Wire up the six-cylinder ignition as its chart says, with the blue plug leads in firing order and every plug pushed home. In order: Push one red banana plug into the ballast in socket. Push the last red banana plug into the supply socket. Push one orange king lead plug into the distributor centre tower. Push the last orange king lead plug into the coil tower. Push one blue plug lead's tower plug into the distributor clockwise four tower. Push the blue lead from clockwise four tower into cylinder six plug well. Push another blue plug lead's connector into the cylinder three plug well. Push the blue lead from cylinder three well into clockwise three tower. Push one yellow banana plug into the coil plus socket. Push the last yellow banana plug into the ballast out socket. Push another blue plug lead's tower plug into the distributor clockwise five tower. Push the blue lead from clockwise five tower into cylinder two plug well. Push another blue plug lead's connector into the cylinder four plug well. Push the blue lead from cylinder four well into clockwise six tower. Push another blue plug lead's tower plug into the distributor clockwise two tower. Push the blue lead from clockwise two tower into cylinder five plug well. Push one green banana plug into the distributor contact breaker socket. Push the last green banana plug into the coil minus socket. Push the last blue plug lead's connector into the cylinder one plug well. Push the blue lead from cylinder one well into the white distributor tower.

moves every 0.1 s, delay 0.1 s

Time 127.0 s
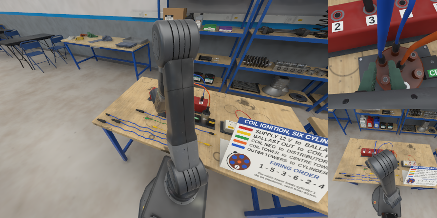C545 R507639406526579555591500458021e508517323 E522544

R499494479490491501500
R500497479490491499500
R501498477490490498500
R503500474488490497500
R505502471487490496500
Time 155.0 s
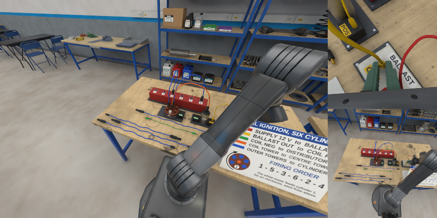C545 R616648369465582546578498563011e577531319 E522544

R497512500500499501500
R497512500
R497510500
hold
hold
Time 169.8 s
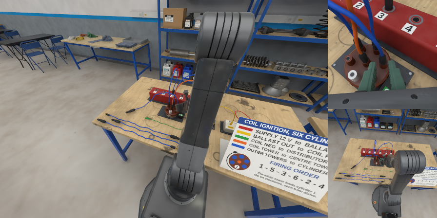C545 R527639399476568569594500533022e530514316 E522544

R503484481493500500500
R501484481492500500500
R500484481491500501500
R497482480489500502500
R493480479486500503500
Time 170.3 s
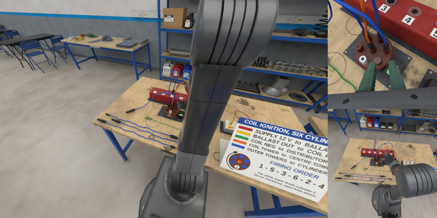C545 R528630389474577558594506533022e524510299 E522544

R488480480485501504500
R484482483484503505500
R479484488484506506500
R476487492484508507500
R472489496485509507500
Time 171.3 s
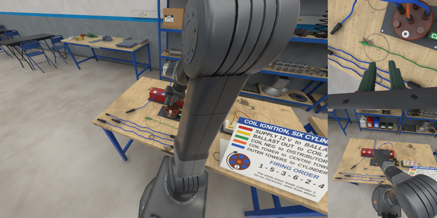C545 R501616381464592517593537496022e520509296 E522544

R459504516488511504500
R460507518488512503514
R461509520488512501500
R463510520488511500500
R465512520487511500500
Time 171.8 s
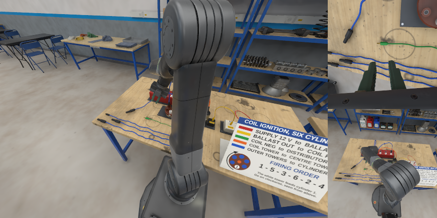C545 R479620391463593504588536467036e511514314 E522544

R466514521487511500500
R468516521487511500500
R470516521487511500500
R473517521487512500500
R475518520487512501500
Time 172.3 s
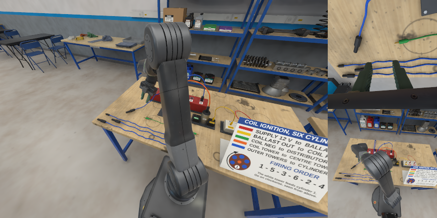C545 R461629402464592487578523442036e499525335 E522544

R477518519487511502500
R478518518487511503500
R480519518487512504500
R483519516487511505500
R487517514487509507500
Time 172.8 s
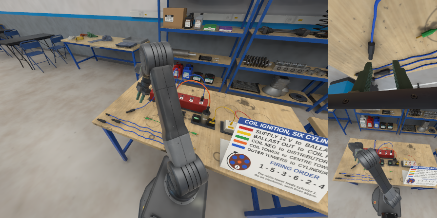C545 R449639413456586473563507422036e492540353 E522544

R490514512488507508500
R494510507491504509500
R497505503493501509500
hold
R500500499499500502500
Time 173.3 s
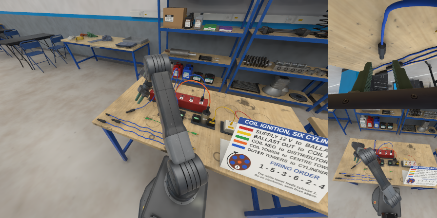C545 R445646418443572461556500417036e493551363 E522544

hold
hold
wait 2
R501498498
hold
hold
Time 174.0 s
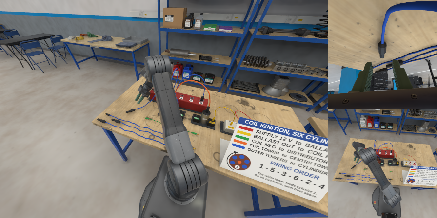C545 R445645417442572461556500417036e494551363 E522544

hold
R495507495499502501500
R490516491498504502500
R485522488498505502500
R482523488499506503500
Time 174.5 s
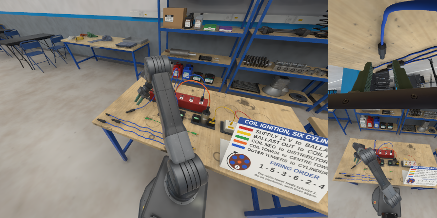C545 R442650415439570462552500415036e492552364 E522544

R482522488
R485519489
R488514491500500500500
R491509493
R496504496
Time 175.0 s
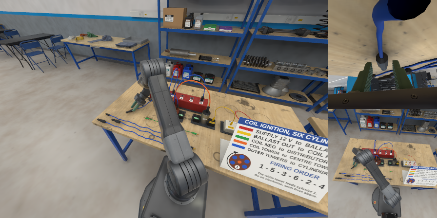C545 R433661410436568464549500413036e487556364 E522544

hold
hold
R501499499500500500465
hold
hold
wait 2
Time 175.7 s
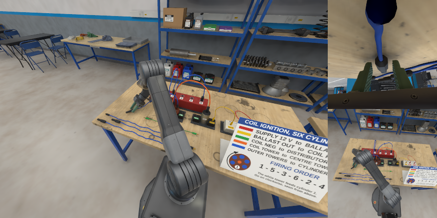C545 R432662409436568464549499413023e487556364 E522544

hold
R501498499
R502495500
R504490501
R507483502
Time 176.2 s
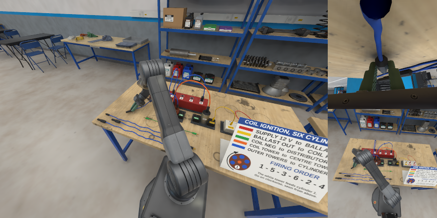C545 R433660410436568464548500413019e488555364 E522544

R509480503
R507486502
hold
R500499499
hold
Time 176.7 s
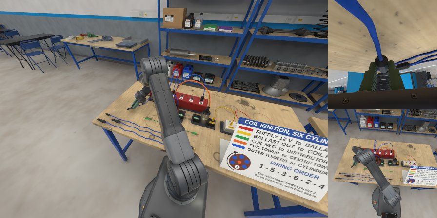C545 R435655411436568464549499413019e490552363 E522544

hold
R502498499503502495500
R504496499505504489500
R509492500506505486500
R514489502506505484500
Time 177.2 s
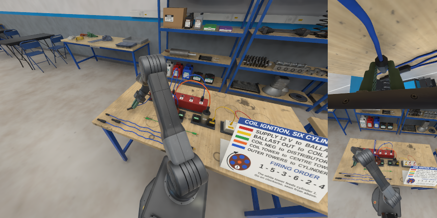C545 R437653411444578471544498410019e489547358 E522544

R518486503506505484500
R521483504505505484500
R524481507505505483500
R526481509504505483500
R528480511504505483500
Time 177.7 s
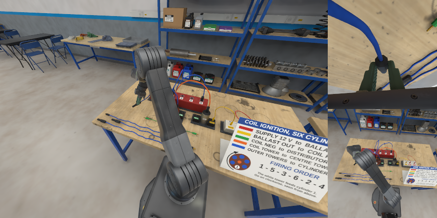C545 R449644415469594484534495406019e489539349 E522544

R529480513504505483500
R530480515504505483500
R531482516503504483500
R532483518503504484500
R532484520504504484500
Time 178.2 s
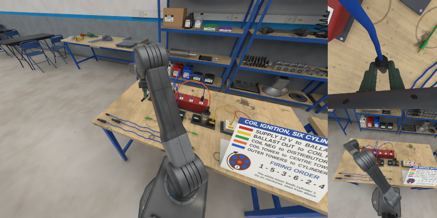C545 R465634425498600492524493403019e489537348 E522544

R533485521505504483500
R533487521505505483500
R533489522505505484500
R533491522504504484500
R533492521504504484500
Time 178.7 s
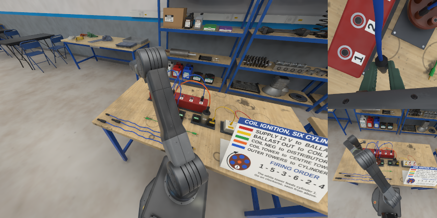C545 R483628437528596499514495401019e489542353 E522544

R532494520504505483500
R530496518504505483500
R527497517504505483500
R522498513503505484500
R516499509502505485500
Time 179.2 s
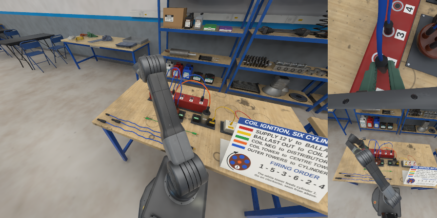C545 R498626448556583501503500400019e487552361 E522544

R510499505501504487500
R505499501500503489500
R502499499500502494500
hold
hold
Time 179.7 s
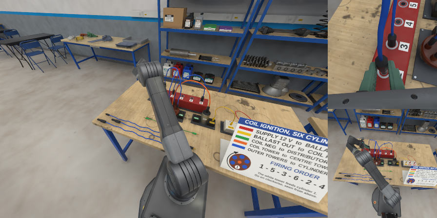C545 R501626449568573499498500400019e485558365 E522544

hold
R500505498500499499500
R500510498
R501511499
R501508499
hold
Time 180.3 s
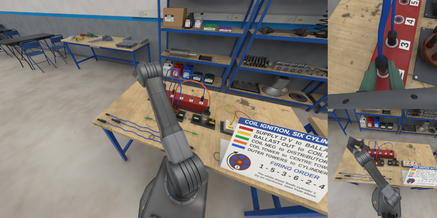C545 R501630449569572499499500400019e484560366 E522544

hold
hold
R501506499
R501512499
R500515498
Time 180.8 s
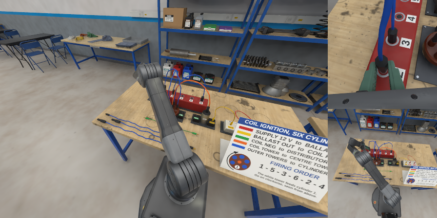C545 R501633449569572499499500400019e484561367 E522544

R500516498
R501518499
R501521499
R501516499
hold
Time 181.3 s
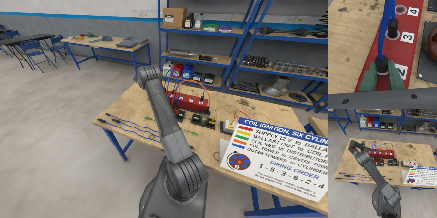C545 R500639450570571500499501400019e483564369 E522544

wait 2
R501509498
R501505498500500501500
R501501498500500500514
R501500499500500500508
hold
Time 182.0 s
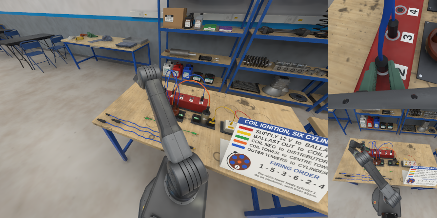C545 R501638449570571500499501400019e483563368 E522544

hold
R501498498
hold
hold
hold
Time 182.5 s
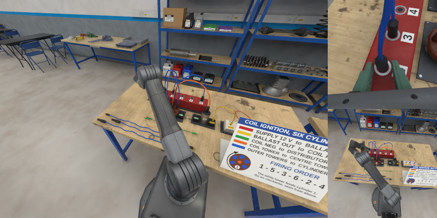C545 R501639449570571500499501400033e483563368 E522544

hold
hold
R499499499500499500500
R496495498500495503500
R493491497499491506500
R491488496498488508500
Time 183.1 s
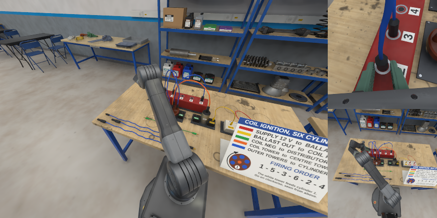C545 R499637449568573503504500400027e484559365 E522544

R490489494497486509500
R491490491495485510500
R492491488493485509500
R493493486492486508500
R493494484491486508500
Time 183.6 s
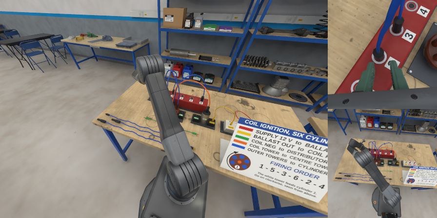C545 R494633445553584511531493405027e487546356 E522544

R495495482490486507500
R496495483490488505500
R498497489493493503500
R499499495
hold
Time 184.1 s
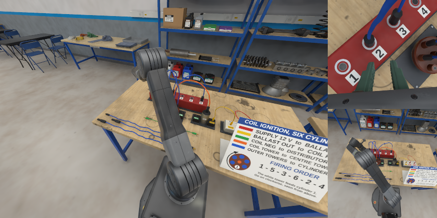C545 R492631438543590507550483415027e489541352 E522544

hold
R499499490495494502500
R498498480489489503500
R498498476487487503500
R498500475487487502500
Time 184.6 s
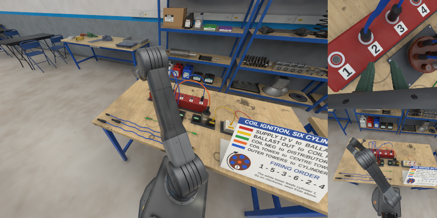C545 R491631433540592502559476423027e490539350 E522544

R499501474487488501500
R500501472486488501500
R501503471486488501500
R501504470487488500500
R502505468487487499500
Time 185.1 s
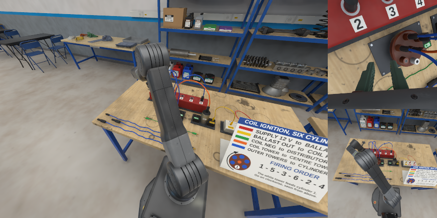C545 R491632418539591488575461447027e490535346 E522544

R503505467487487499500
R504507466487487500500
R504508464487487501500
R505508464488487502500
R505509465489487503500
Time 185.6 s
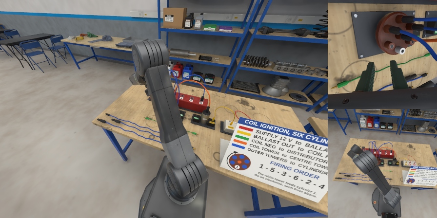C545 R493636400544587477585451479027e489532341 E522544

R505510465489486504500
R505509467488486505500
R505509469488487506500
R505509471489488506500
R505509472488488506500
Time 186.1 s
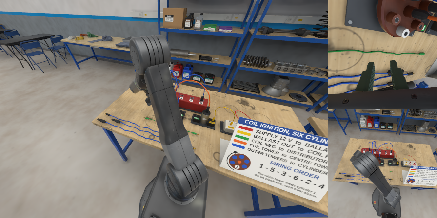C545 R496642383543585470590458512027e490528336 E522544

R505509474488487505508
R504508476488487505500
R504507477487488505500
R504506479487488504500
R504506481487487503500
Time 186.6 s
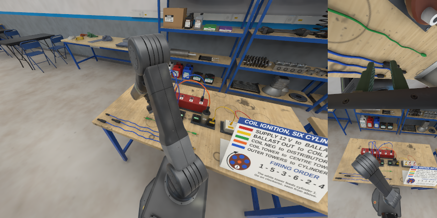C545 R498647370544581461587473542035e489529336 E522544

R503506482487487503500
R503506483487487502500
R502505484488487500500
R502504485488487499500
R502503487489486498500
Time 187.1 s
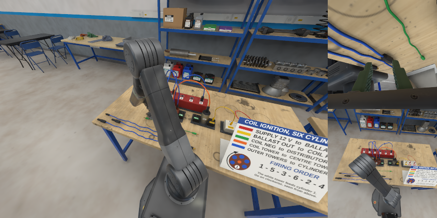C545 R499650361553572454573489567035e483532338 E522544

R502503488489485497500
R501502490490485496500
R501501492491485494500
R501501493493486493500
R500501496494487494500
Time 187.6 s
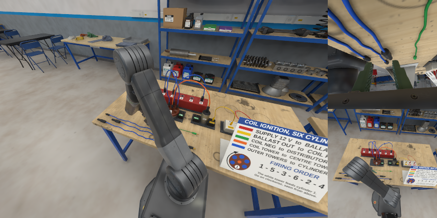C545 R500651355571558459551498586035e473537337 E522544

R500500498496488495500
R501500499498490496500
R501500498499494497500
R501500499499498499500
hold
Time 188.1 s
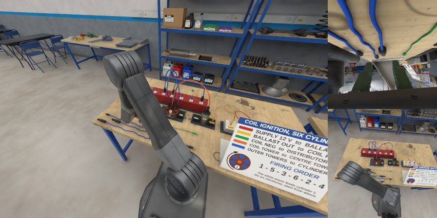C545 R500652355581549469536500593035e468540336 E522544

hold
hold
hold
R509504496
R519508492
R525512490
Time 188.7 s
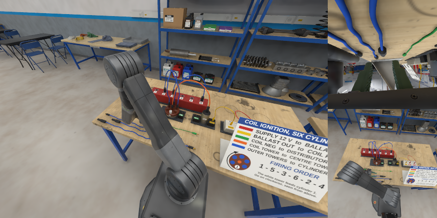C545 R504653353581550469536500593035e469540337 E522544

R527514490501500501500
R525513490
R522512491
R517510493
R512507495
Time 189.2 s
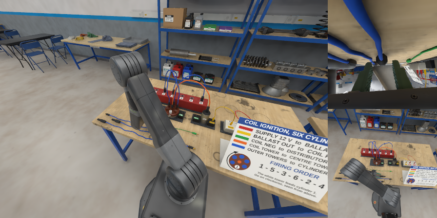C545 R516660349581550469536500593035e470543342 E522544

R507503497
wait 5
R500500500
hold
hold
hold
R501500500500500500465
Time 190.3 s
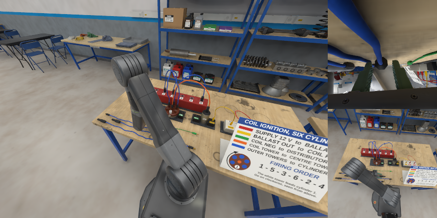C545 R517661348581550469536500593035e471543343 E522544

hold
hold
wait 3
R500499499
R500495500
R499490500
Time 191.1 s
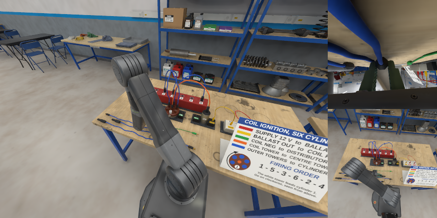C545 R517661348581550469536500593019e471543342 E522544

R497483500
R496479501
R497486501
hold
R501499499
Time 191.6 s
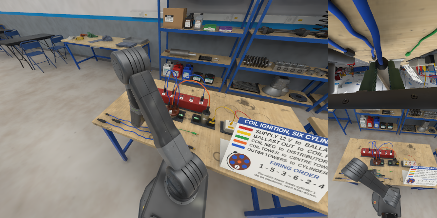C545 R515654349581551469536500593019e474537338 E522544

hold
R502496500
R503483504501498503500
R505470509503495507500
R508463514504494510500
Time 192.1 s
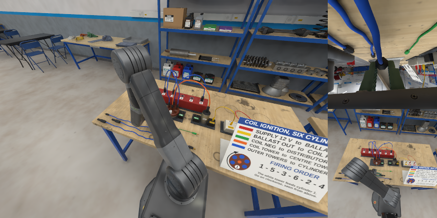C545 R516649350580553472533500594019e481530332 E522544

R509462519505493512500
R508461522505493513500
R506459523504494512500
R504458524504494511500
R503458525504494511500
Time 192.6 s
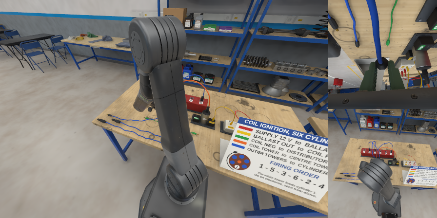C545 R519627362567572485522499597019e502514313 E522544

R503458525504494511500
R502459525504494511500
R501459525503495511500
R500459526503495512500
R500459528503494512500
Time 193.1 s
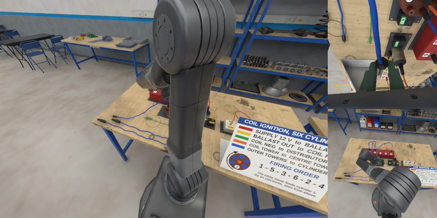C545 R520604376551586497512496599019e514510300 E522544

R501460528502494512500
R501462530502494513500
R502464531502494514500
R503468532501494514500
R504472534500494514500
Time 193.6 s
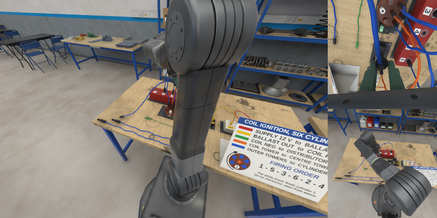C545 R520583393527596504502495600019e516510302 E522544

R507478536500494515500
R509485536499494516500
R512494536499494516500
R514503536498494516500
R516513534498495515500
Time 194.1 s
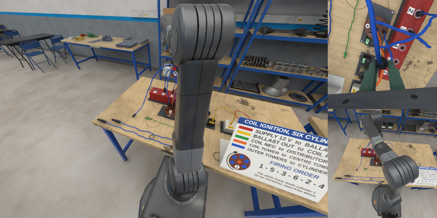C545 R524576413498600503492497600019e519515321 E522544

R518521531497496515500
R518528527497496514500
R518534524498497513500
R516539520498498512500
R515541516498499511500
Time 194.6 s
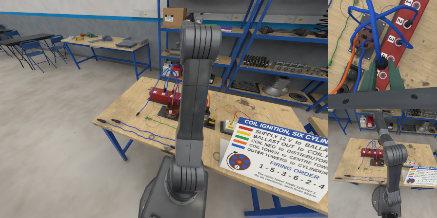C545 R533590429472596496485499599019e528527342 E522544

R513544513498500510500
R510546509499500510500
R507545506499500509500
R505542503499501508500
R503537501499501506500
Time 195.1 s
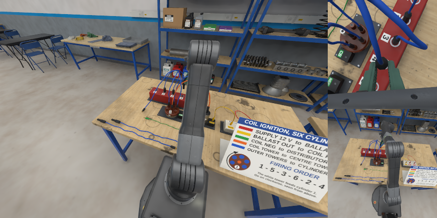C545 R539615435455589492484500599019e536538355 E522544

R501529499499500504500
R500516499500500502500
hold
hold
hold
